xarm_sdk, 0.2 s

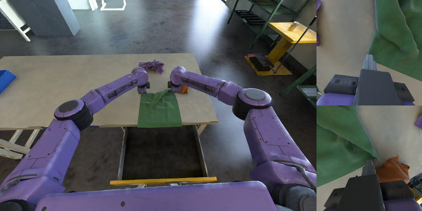R 681 -136 862, 35 -1 -94, 94 -3 35, 0. L 686 65 863, 36 0 -93, -93 2 -36, 0. Base. Head -3 54. Camera 123 -4 1474, 58 -3 -81, -5 -100 0
right.set_servo_cartesian([681.0, -136.5, 861.8, 159.3, 0.1, 88.4])
right.set_gripper_position(0)
left.set_servo_cartesian([685.8, 64.7, 862.7, -159.1, 0.2, -91.2])
left.set_gripper_position(0)
base.move(0.0, 0.0, 0.0)
head.move(-3.0, 54.3)

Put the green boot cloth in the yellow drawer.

right.set_servo_cartesian([658.5, -138.3, 874.4, 156.5, 0.1, 88.4])
right.set_gripper_position(36)
left.set_servo_cartesian([663.6, 67.9, 875.3, -156.4, 0.0, -91.2])
